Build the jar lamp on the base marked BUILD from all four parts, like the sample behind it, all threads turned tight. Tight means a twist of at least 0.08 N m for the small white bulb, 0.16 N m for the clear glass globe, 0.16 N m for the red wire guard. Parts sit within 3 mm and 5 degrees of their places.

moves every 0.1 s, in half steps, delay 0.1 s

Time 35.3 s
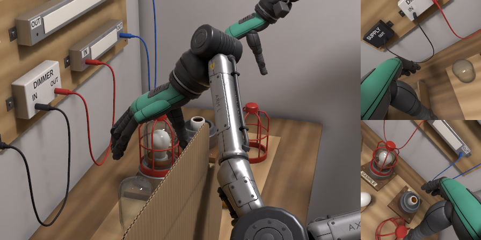C526 R535623566500600500401500514096t515488623i521606624m504606625r487607622l472604602e642559565 L489622468500600500599500487096t515512623i521394624m504394625r487393622l472396602e529615392

hold
E510500
E535500
E567500
E591500
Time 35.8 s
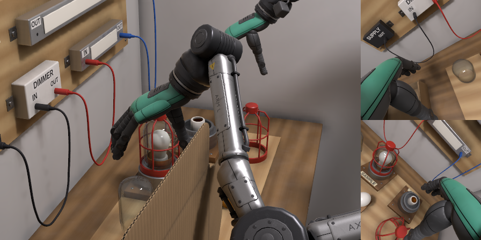C526 R535623566500600500401500514096t515488623i521606624m504606625r487607622l472604602e642559565 L489622468500600500599500487096t515512623i521394624m504394625r487393622l472396602e529615392

E598500
E582500
E552500
hold
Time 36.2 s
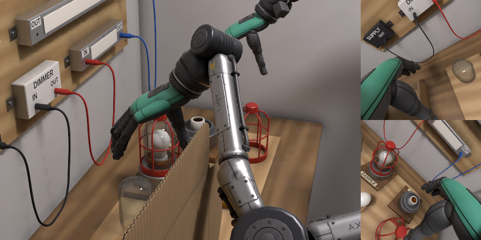C526 R535623566500600500401500514096t515488623i521606624m504606625r487607622l472604602e642559565 L489621468500600500599500487096t515512623i521394624m504394625r487393622l472396602e529615392

hold
hold
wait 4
Lr500502501
Li501500500m501500500r500525500l501510505
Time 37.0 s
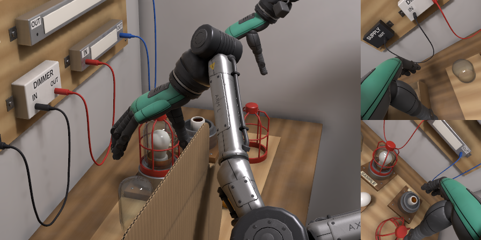C526 R535623566500600500401500514096t515488623i521606624m504606625r487607622l472604602e642559565 L489621468500600500599500487096t515512623i521394624m504394625r487393622l472396602e529615392

Li502500500m502500500r501555484l504540505
Li502500500r502559458l507562483
Lr502537446l506551456
Lr501512463l503523457
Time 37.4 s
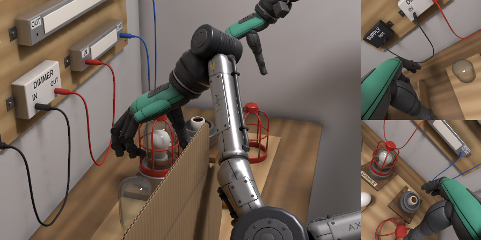C526 R535623566500600500401500514096t515488623i521606624m504606625r487607622l472604602e642559565 L489621468500600500599500487096t515512623i523395624m506394625r488448604l476439606e529615392

Ll500502475
Lr500499497l500499494
Lr500499499l501500498
Rr500498500 Ll501500498
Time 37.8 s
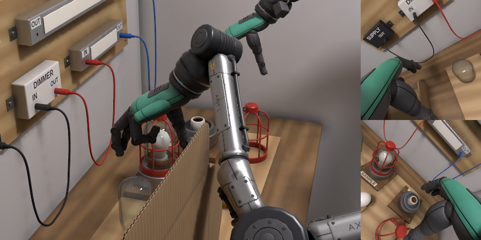C526 R535623566500600500401500514096t515488623i521606624m504606625r487607622l472604602e642559565 L489621468500600500599500487096t515512623i523394624m506394625r490460567l479461562e529615392

Ri501500500m501500500r500475500l501490505
Ri502500500m502500500r501445484l504460505
Ri502500500r502442458l507438483
Rr502463446l506449456
Rr501488463l503477457
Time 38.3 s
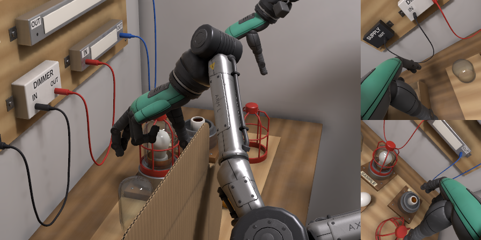C526 R535623566500600500401500514096t515488623i523605624m506606625r488551604l476561606e642559565 L489621468500600500599500487096t515512623i523394624m506394625r490459567l479461560e529615392

Rl500498477
Rr500501497l500500494
Rr501501499l501500498
R498500500l501500498
R496500501498496500500l501500498
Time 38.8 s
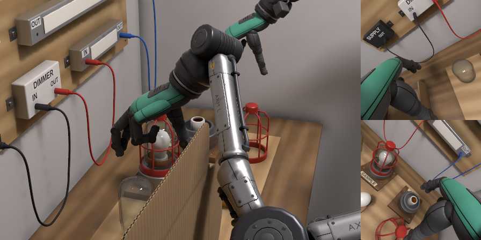C526 R535623566500600500401500514096t515488623i523606624m506606625r490540567l479538563e642559565 L489621468500600500599500487096t515512623i523394624m506394625r490459567l479461560e529615392

R492500502498492498500e496528517
R486500503496488499500l500500499e490544527
R480502502494484499500e482552531
R475504498494478499500l500501499e475558532
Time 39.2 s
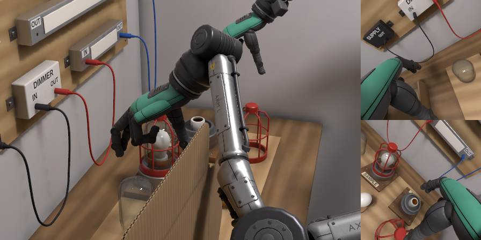C526 R533623566501600498400501509096t515488623i523606624m506606625r491541566l479538561e641564569 L489622468500600500599500487096t515512623i523394624m506394625r490459567l479461560e529615392

R469506489494472499500e462564533
R463504480491466498500e450570534
R458504470491460498500e435572531
R452500462494452499500e424568526 L500498500
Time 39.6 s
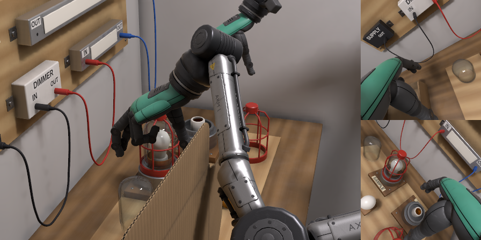C526 R527624564503600492401502488096t515488623i523606624m506606625r491541566l479539560e633578576 L489622468500600500599500487096t515512623i523394624m506394625r490459567l479461560e529615392

R450496450496446501500
R449490440497442503500
R450482431497438505500e400538500 Le500498500
R453476427499436506500e400522492
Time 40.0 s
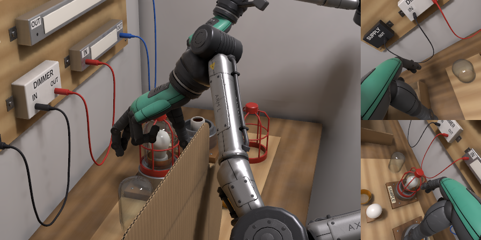C526 R516623553506599490413501450096t515488623i523606624m506606625r491541566l479539560e614592580 L489621468500600500599500487096t515512623i523394624m506394625r490459567l479461560e529615392

R458466423502436508500e400512484
R464468424504438507500e402502477
R469466429506444509500e412492473
R477466435506450509500e426490472
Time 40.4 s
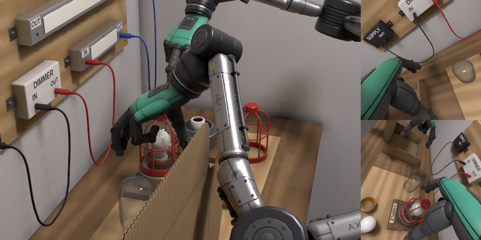C526 R506617537506600494447498416096t515488623i523606624m506606625r491541566l479539560e592595577 L489621468500600500599500487096t515512623i523394624m506394625r490459567l479461560e529615392

R484468446504456507500e436490471
R488472456503464505500e449486475
R492478467503472505500e463486480
R495486479503482503500e481490488
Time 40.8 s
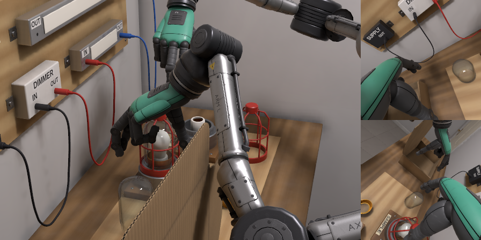C526 R502610525502600499478499402096t515488623i523606624m506606625r491541566l479539560e577592571 L489622468500600500599500487096t515512623i523394624m506394625r490459567l479461560e529615392

R500494490
hold
R500498500
hold
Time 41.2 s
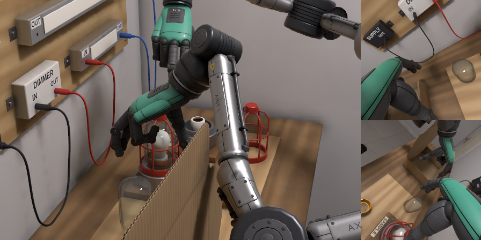C526 R501609522500600500486500401096t515488623i523606624m506606625r491541566l479539560e574591569 L489621468500600500599500487096t515512623i523394624m506394625r490459567l479461560e529615392

hold
B497498495
B487494482
B474489465
B465485453
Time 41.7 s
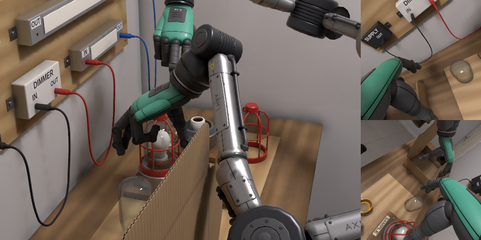C526 R502609523501600500485500401096t515488623i523606624m506606625r491541566l479539560e579591571 L489622469500600500599500486096t515512623i523394624m506394625r490459567l479461560e530615395

B464484450
B469486456
B479491471
R484504492 B492497489
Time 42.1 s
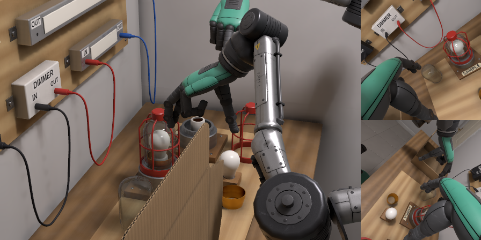C526 R534608545499600500470500405096t515488623i523606624m506606625r491541566l479539560e612591578 L513621493499600499596500471096t515512623i523394624m506394625r490459567l479461560e538615411

hold
hold
hold
hold
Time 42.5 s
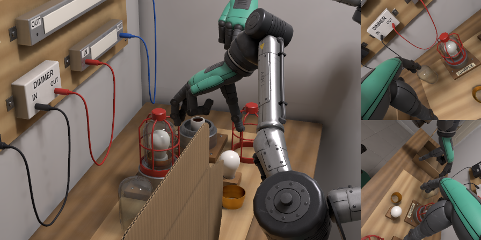C526 R536609545500600500468500405096t515488623i523606624m506606625r491541566l479539560e617591579 L514622494500600500595500469096t515512623i523394624m506394625r490459567l479461560e539615413

hold
hold
hold
hold
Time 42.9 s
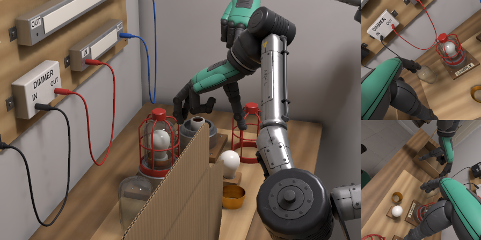C526 R537608546500600500468500405096t515488623i523606624m506606625r491541566l479539560e617591579 L515621495500600500595500469096t515512623i523394624m506394625r490459567l479461560e539615413

hold
R501498497500480500500t500504501i500493501m500496500
R501498493500458500500t500509501i500488501m500491500
R497502482500440500500t500511501i501487501m500488500
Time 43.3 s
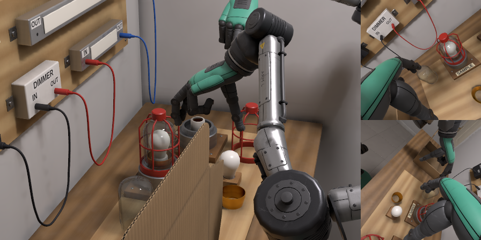C526 R536609545500600500474500404096t515489623i523603625m506605625r491541566l479539560e615591578 L514621495500600500595500469096t515512623i523394624m506394625r490459567l479461560e539615413

R491508473500426500500t500511500i501495500m500488500
R489520465500420500500t500505500i500497500m500495500e433496457
R490534461500420500500i500499500e440486456
R492552460502422499500t500507501i500495500m500497500r500500499l500500499e447476458
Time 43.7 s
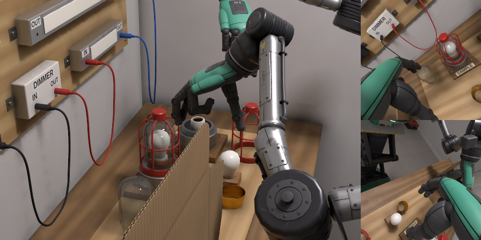C526 R535611540500600499525499403075t515502624i524592626m506592625r491541566l479539560e602591571 L514622494500600500595500469096t515512623i523394624m506394625r490459567l479461560e539615413

R492570462501424502500t500502500i500499500m500498500e455478461
R491584465501438502500t500506500i500499500m500497500e466490467
R491592465500456500500t500498500i500501500m501500500r499500500e470510471
R490604463500476500500i500501500e477534477
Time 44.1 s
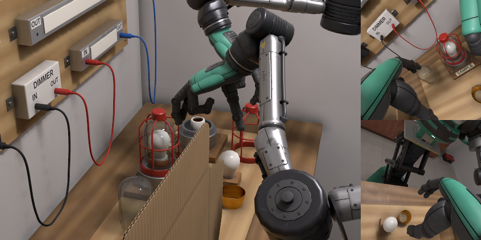C526 R533625532500600500572500431069t515506625i524589626m506590625r491541565l479539559e592587562 L514621494500600500595500469096t515512623i523394624m506394625r490459567l479461560e539615413

R489610459m500501500e481546480
R489608455e482546479
R489602455e483544475
R490586461e484538474
